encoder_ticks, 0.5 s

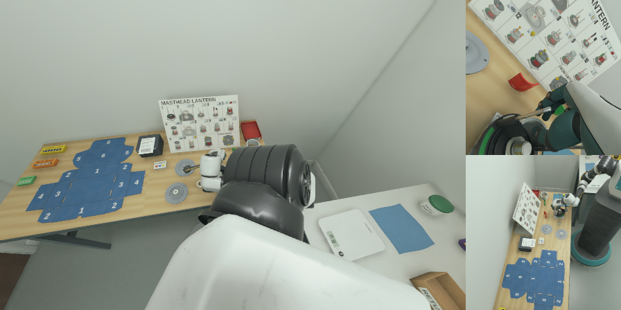R joints -29 27 119 -19 -86 71, 238 -437 894, -15 -16 -97, 51 -86 7, 15, tips 15 32 124, 24 62 126, 7 62 125, -10 41 64, -22 40 58. Torso joints 460. Base. Head -69 54. Camera 15 -73 1553, 22 -55 -81, -93 -37 0
1722,2352,3403,1828,1066,2851,15,15,32,124,24,62,126,7,62,125,-10,41,64,-22,40,58,460,0,0,2048,1268,2661

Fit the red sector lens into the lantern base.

1765,2463,3421,1936,1051,2822,15,15,31,124,24,62,126,7,62,125,-10,40,65,-22,39,60,460,0,0,2048,1269,2661
